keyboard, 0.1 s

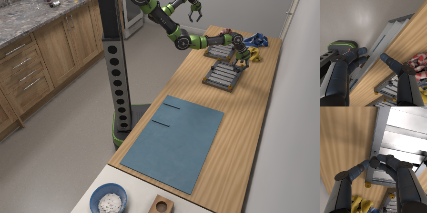R 540 959 1363, 0 100 -1, -97 0 23, 15, tips 0 -16 145, 12 16 146, -12 17 146. L 300 906 2034, 0 100 -1, 100 0 3, 30, tips 0 24 145, 12 -23 146, -12 -23 147. Base. Camera 1904, 0 69 72, 100 0 0

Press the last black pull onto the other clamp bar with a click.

R> a2 f3 s2 x15 thumb 0 3 -1 index 0 -2 -1 middle 0 -2 -1
